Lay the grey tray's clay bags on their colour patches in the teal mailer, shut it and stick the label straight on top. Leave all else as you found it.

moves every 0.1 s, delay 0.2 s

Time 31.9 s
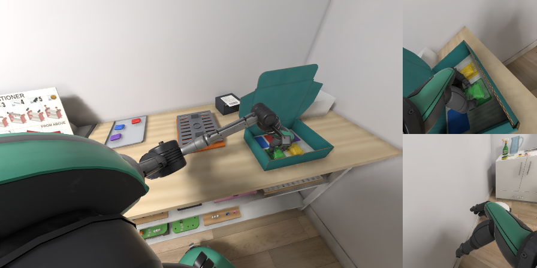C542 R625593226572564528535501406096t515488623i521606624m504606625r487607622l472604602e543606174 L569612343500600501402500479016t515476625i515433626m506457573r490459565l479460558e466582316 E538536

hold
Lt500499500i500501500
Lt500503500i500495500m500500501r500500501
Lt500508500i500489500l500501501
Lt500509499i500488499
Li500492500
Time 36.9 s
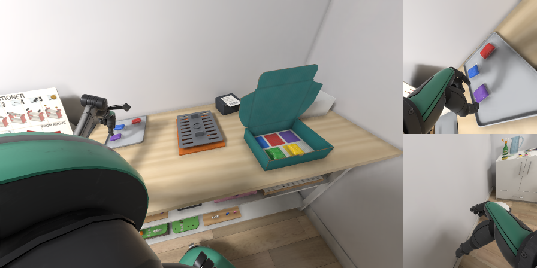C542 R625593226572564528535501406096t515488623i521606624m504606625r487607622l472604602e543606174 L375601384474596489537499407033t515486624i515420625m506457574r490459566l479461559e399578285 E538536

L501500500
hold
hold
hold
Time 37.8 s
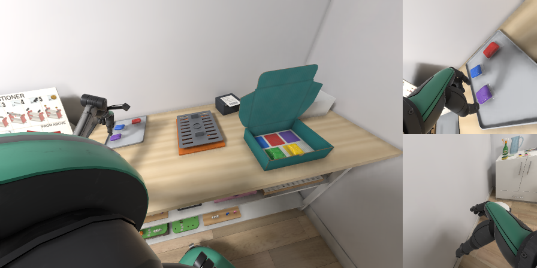C542 R625593226572564528535501406096t515488623i521606624m504606625r487607622l472604602e543606174 L374601385473596489538500407033t515486624i515420625m506457574r490459566l479461559e399577286 E538536

L499512500
L498524500
L498529500
L498524501
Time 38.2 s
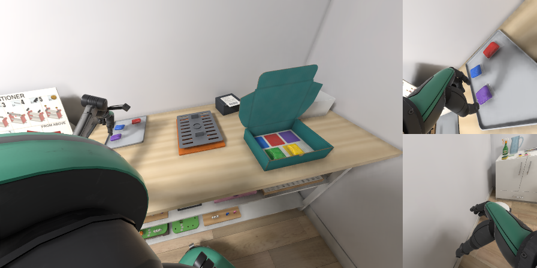C542 R625593226572564528535501406096t515488623i521606624m504606625r487607622l472604602e543606174 L374603385473596489538500407033t515486624i515420625m506457574r490459566l479461559e399578286 E538536

L499514500
hold
L500501499
hold
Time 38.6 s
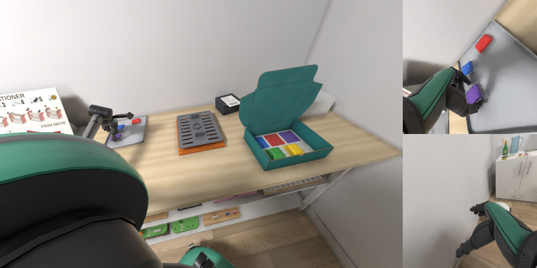C542 R625593226572564528535501406096t515488623i521606624m504606625r487607622l472604602e543606174 L373613385472595489538500407033t515486624i515420625m506457574r490459566l479461559e401580284 E538536

Lt500497500i500503500
Lt500495500i500509500
L500501500i500510500
Lt501496500i501505500
Lt501497500i501505500
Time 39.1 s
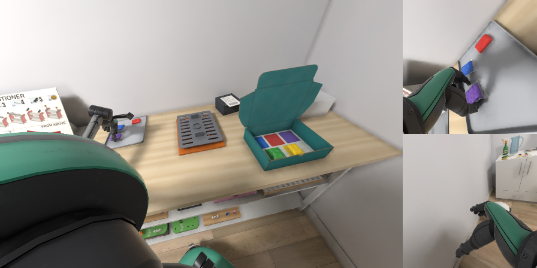C542 R625593226572564528535501406096t515488623i521606624m504606625r487607622l472604602e543606174 L373613385472595489538500407028t515483624i514424625m506457574r490459566l479461559e401580284 E538536

Lt500497500
Lt500497500
Lt500496500
Li501506499
Lt500493499i501510498m500500498r500500498l500499498
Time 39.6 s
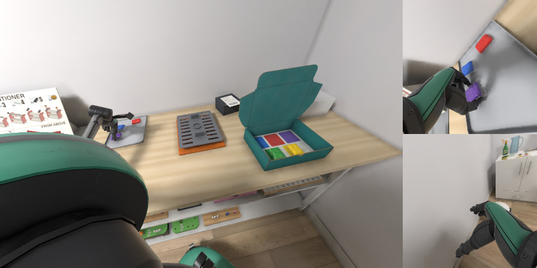C542 R625593226572564528535501406096t515488623i521606624m504606625r487607622l472604602e543606174 L373613386472595489538501407022t515479624i515427626m506457574r490459566l479461559e401580284 E538536

L500499500t501490498i502514497m500500497r500500497l501500497
L503487499t501490498m500500497r500500497l501499497
L509473499501501500500t500490498i501510498m500500497r500500497l501499497
L527471497503504500500t500495499i500505499m500500497r500500497
L544478495503507500500t500497500i500503500m500500497r500500497l500500498e500504492
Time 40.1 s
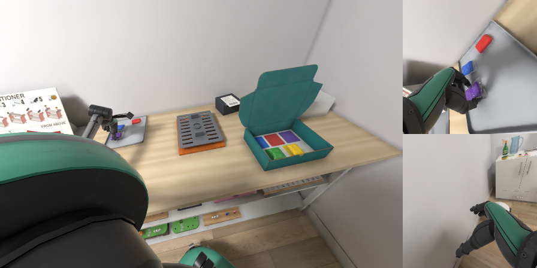C542 R625593226572564528535501406096t515488623i521606624m504606625r487607622l472604602e543606174 L374611385473596489538500407015t515475624i516434624m506457571r490459563l479461557e400580284 E538536

L553484493504509500500m500500497l500500498e501506491
L555486492504509499500t500497500i500503500m500499499r500499499e502506492
L556487491503509499500l500499500
L556488490503510500500m500499502r500499501l500500501
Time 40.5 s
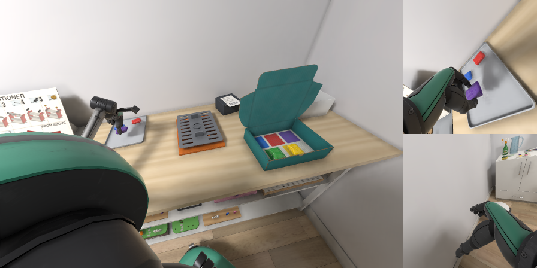C542 R625593226572564528535501406096t515488623i521606624m504606625r487607622l472604602e543606174 L390601384471596496529505405015t515475624i515433625m507457567r490459560l479460554e400581282 E538536

L555489489503511500500t500498500r500500502l500500502
L555489489503511499500i500503500m500500503r500501502l500501502
L555489488502511499500r500501502l500501502e501501503
L555490486502511499500m500500503r500500502l501501502e501499505
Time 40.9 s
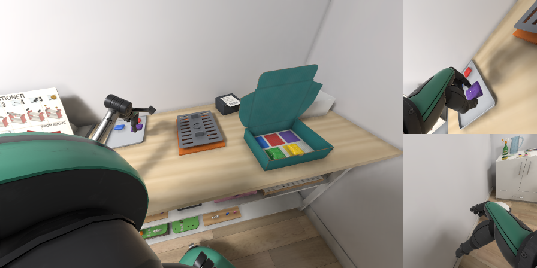C542 R625593226572564528535501406096t515488623i521606624m504606625r487607622l472604602e543606174 L413596380471596506515510402016t515476624i515433625m507456568r490459560l479460554e402584279 E538536

L555492485502512499500e501499507
L555492485502512499500m500500502r500500502l500500501e502498511
L554492485501512500500l500500501e503496515
L554492485501513500500e504495517
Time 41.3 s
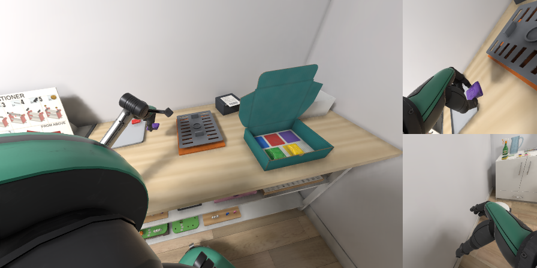C542 R625593226572564528535501406096t515488623i521606624m504606625r487607622l472604602e543606174 L440591373473595515497515401016t515476625i515433626m507456571r490459563l479461557e402583282 E538536

L554494484501513499500m499500501e505494520
L554495483501514499500l500500501e506493522
L555495484500514500500m500500501
L555496484500514500500
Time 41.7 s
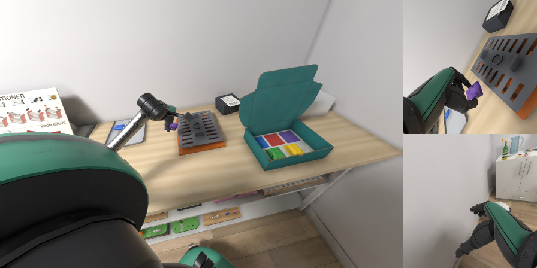C542 R625593226572564528535501406096t515488623i521606624m504606625r487607622l472604602e543606174 L460589368476595521481516403016t515476625i515433626m506456572r491459564l479461558e404581288 E538536

L554497484500515500500
L555497485500515500500
L556498486500515499500r500500501
L556499487499515499500
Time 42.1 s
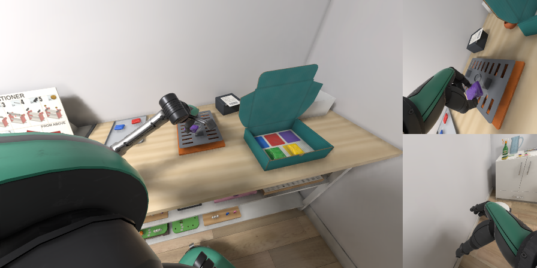C542 R625593226572564528535501406096t515488623i521606624m504606625r487607622l472604602e543606174 L486587360480594526459516410016t515476625i515433626m507457573r491459564l479461559e412578304 E538536

L556500488499516500500
L557500490499516500500
L557501492499516500500
L557502493499516500500
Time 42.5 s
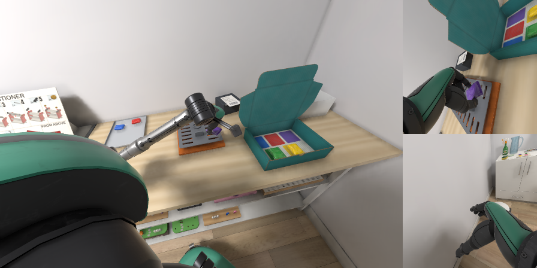C542 R625593226572564528535501406096t515488623i521606624m504606625r487607622l472604602e543606174 L507587355485595529442515420016t515476625i515433626m507457573r491459565l479461559e424581311 E538536

L557503496500516500500
L558504499500516500500
L558505502499516500500
L557505505499516500500
